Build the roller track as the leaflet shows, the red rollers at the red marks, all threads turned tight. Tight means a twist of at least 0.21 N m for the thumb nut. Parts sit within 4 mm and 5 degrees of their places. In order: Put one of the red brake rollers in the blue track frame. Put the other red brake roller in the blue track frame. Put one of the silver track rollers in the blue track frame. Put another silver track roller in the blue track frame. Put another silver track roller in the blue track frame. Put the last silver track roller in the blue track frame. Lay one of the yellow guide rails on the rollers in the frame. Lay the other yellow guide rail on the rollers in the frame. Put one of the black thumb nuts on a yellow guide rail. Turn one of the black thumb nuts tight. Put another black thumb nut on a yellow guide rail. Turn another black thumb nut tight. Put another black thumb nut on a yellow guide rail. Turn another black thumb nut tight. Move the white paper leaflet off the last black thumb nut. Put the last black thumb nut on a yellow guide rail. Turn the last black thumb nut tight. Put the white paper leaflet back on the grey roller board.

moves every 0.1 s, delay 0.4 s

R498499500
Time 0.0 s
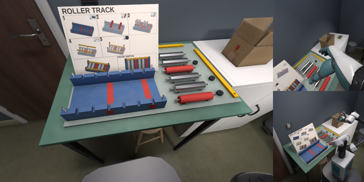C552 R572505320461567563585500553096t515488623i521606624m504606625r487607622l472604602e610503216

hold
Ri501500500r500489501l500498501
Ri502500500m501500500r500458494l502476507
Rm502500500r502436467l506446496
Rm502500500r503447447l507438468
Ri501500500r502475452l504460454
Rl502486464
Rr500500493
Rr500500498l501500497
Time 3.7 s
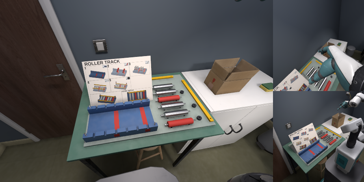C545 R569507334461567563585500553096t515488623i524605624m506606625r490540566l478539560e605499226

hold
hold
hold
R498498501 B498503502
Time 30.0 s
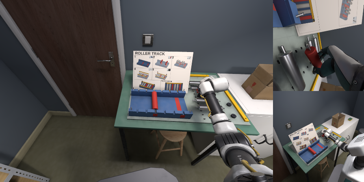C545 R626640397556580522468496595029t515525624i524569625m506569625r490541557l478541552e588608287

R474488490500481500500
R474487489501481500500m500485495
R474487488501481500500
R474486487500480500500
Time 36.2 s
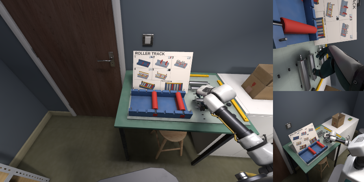C545 R610638372550584521456504590041t515519624i524575626m506575625r490540566l479539560e608602263

R516508495504518501500
R511514497503513500500
R505516498502507500500
R501510499
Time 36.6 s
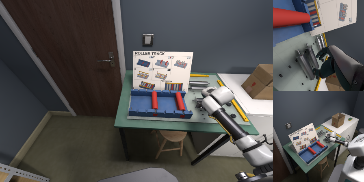C545 R619640369553585508486499599041t515519624i524575626m506575625r490540566l479539560e606605262

hold
hold
hold
hold
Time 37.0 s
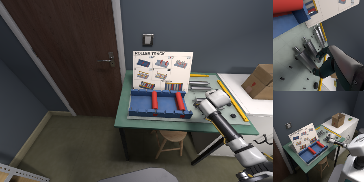C545 R624645367552585501506495600041t515519624i524575626m506575625r490540566l479539560e602610263

hold
R499499500
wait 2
R499498500
hold
Rt500498500i500503500m500502500
R499503500
R499508499500501499500i500502500
R499511499
R499511499
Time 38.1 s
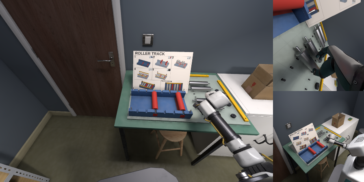C545 R624646367553585501506495600041t515519624i524575626m506575625r490540566l479539560e601610263

R499511500
R499511499
R499507499
hold
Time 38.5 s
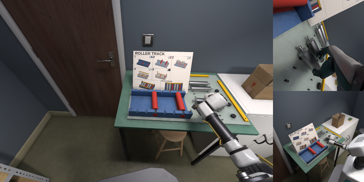C545 R624649367553585501507495600045t515517624i524577626m506577625r490540566l479539560e599613263

R499500500
Rm500501500
hold
Rt500510500i500490500m501491500
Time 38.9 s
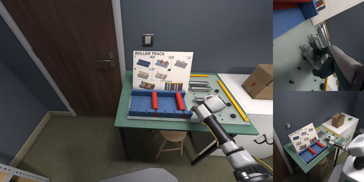C545 R624654367553585501507495600045t515517624i524577625m506577625r490540566l479539560e597615262

Rt500512500i500488500m500489500
Rt500508500i500491500m500492500
Rt501507499i499498499m500498499r500500499l500500499
Rt502521494i498493497m500493496r500500497l500500498
Rt503533488i498487495m499487494l501500497
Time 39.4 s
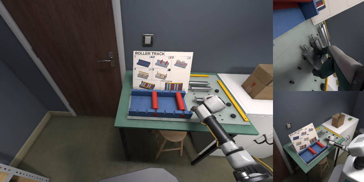C545 R624654367553585501507494600042t515518624i524575626m506575625r490540566l479539560e596615263

R499494500t503533487i498485495m499485494r500500497
R499484500t503534487i498482495m499483494r500500497l501501497
R498472500t503532488
R495463500500499500500r500500497l500500498
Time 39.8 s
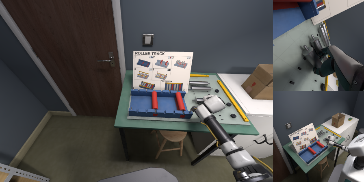C545 R624654367553585501507495600031t515524625i523569625m506570625r490540565l479539559e596615262

R487461500500496500500t503533487r500500497l500500498
R472465502500490500500
R461474504500485499500t502532488i499483495r500501497l500501498
R457483506500482498500
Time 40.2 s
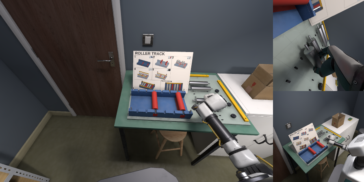C545 R624651367553585501507495600029t515526624i523569625m506570625r490540562l479539556e599612262

R459491508499481497500
R465494512498481495500t502530489i498484496m500485495r500501499l500501499
R471495514497482493500i498485496
R475496516496483492500t501529490r500501499l500501499
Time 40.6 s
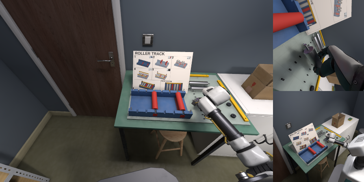C545 R614636368553584508494494600029t515525624i523569625m506570625r490540559l479540553e603608263

R477496517495483491500t501528490r500501499
R479495518494484491500t501527491i498486496m499485495
R481493517494484492500m499486495r499501499
R481492517493484492500t502526491
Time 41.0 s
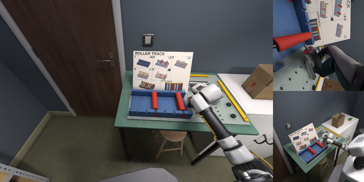C545 R601633373555581520468498595029t515525624i524569625m506570625r490541557l478541552e595615266

R480491516493483493500m500486495
R477490516493483493500t502527491
R476489514493483494500t502528490m500485494
R474488512493482495500
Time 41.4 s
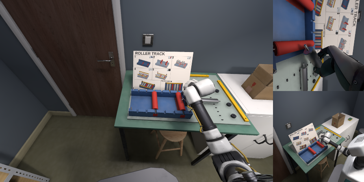C545 R593632380559576526450509586029t515525624i524569625m506570625r490542556l478542551e584619275

R473487511493482496500
R472486509493482497500
R469486507494482498500
R467485505495481499500
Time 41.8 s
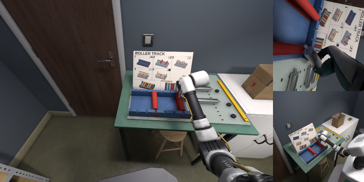C545 R584629388559573533431525568029t515525624i524569625m507570625r489543556l478542551e574618286

R464485503495481500500
R460485501496481501500
R456487499497482503500
R451488495498482504500
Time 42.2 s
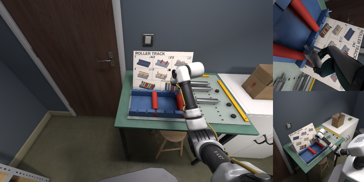C545 R572625393553574541418534545029t515525624i524569625m507570625r489543556l478542551e565615295

R448491491498484506500
R446496487499487507500
R447500485500491509500
R448505482500494511500
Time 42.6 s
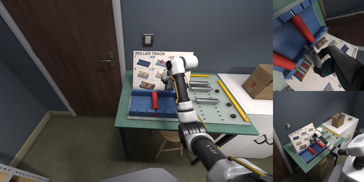C545 R556620394540577549408535520029t515525624i524569625m507570625r489543556l478542551e556612301

R451510480500498513500
R452516478500501514500
R457522478500504515500
R463531479499505515500
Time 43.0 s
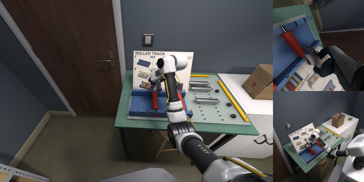C545 R534619390522581554403526501029t515525624i524569625m507570625r489543556l478542551e546613301

R472536483499505512500
R484534490500503507500
R494526496500502503500
R499514498
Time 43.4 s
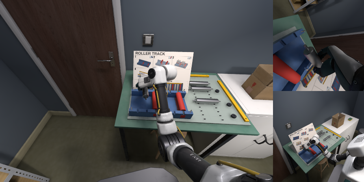C545 R514626383507584554400507501029t515525624i524569625m507570625r489543556l478542551e536621291

hold
hold
hold
hold
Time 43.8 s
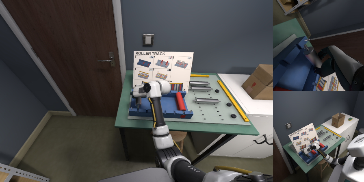C545 R506640378499585553400495507029t515525624i524569625m507570625r489543556l478542551e533626281

hold
R499504499501500500500
R499510499502500500500
R499514498502500500500
R499511498
R499506498
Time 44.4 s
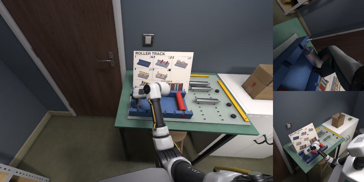C545 R506641378499585553400495507029t515525624i524569625m507570625r489543556l478542551e533627280

hold
hold
Rt501515496i499492498m499492497
Rt501500500i500499500m500499500
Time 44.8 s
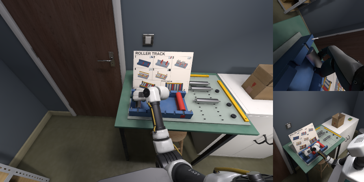C545 R506647378499584555400495507029t515525624i524569625m507570625r489543556l478542551e534628278

Rt500498500i500502500m500502500
Rt500496500i500504500m500504500
Rt500495500i500506500m500506500r500499502l500500501
R499499499t500495500r501497503l500500503
Rt500497500i500502500m500501500r500498506l500499503
Rr500499504l501498506
R499493499t500501500r500500503
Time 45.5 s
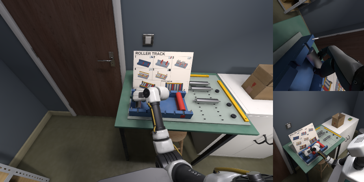C545 R506647378499584555400495507033t515522624i524570626m507571625r489543556l478542551e534628277

R499482499r500500502l500500503
R504474500500502500500r500500502l500500502
R513473501499505499500r500500502
R527478504499510499500r500500502
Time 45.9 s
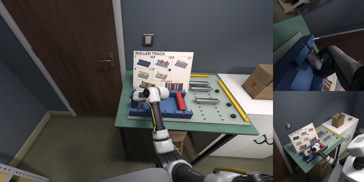C545 R506647378499584555400495507042t515518624i524575626m507575625r490540561l478540555e534628277

R542485507499514498500r500500502
R551492508499518498500r500500502l501499501
R554494509499519498500
R554494509500519499500
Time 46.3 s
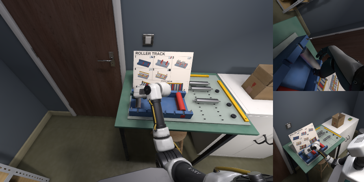C545 R509639379501584555401495510041t515519624i524575626m507575625r490540563l478540559e535627280

R554494509501518498500
R552494509502518498500
R552493509502518498500
R553493509502518498500
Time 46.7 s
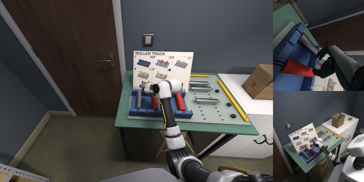C545 R528635382515585551406498533041t515519624i524575626m507575625r490540566l479539560e547627281

R554493509502517498500
R554494508502517498500
R553496507502517498500
R553498506502518498500
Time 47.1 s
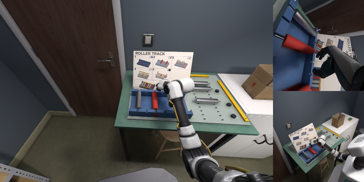C545 R551633386530583547417498556041t515519624i524575626m507575625r490540566l479539560e562625281

R554499505501519498500
R553501502500520499500
R550503500500520500500
R547505497500520501500
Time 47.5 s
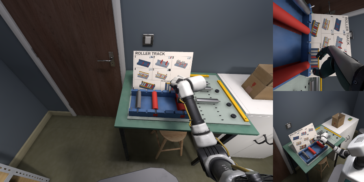C545 R574631389542582539433499574041t515519624i524575626m507575625r490540566l479539560e575621281

R543506494500520501500
R539507491500519501500
R536509490500519502500
R533510489501519503500
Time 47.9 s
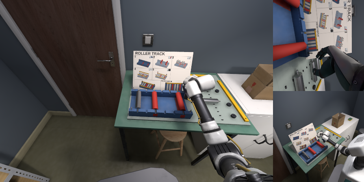C545 R594632390551581528453499588041t515519624i524575626m507575625r490540566l479539560e583616281

R532511488502519503500
R525514490502516502500
R515519493502511501500
R505518496501505500500
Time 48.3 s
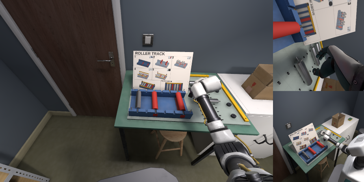C545 R612636387555582513479498598041t515519624i524575626m507575625r490540566l479539560e588614281

hold
R499501499
R499498499
hold
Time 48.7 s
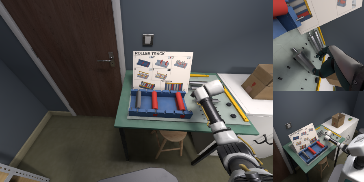C545 R625643383553585501505495600041t515519624i524575626m507575625r490540566l479539560e589613280

R499499499t500497500i500502500m500502500
R499503498
R499509497
R499512497t500499500
R499512498
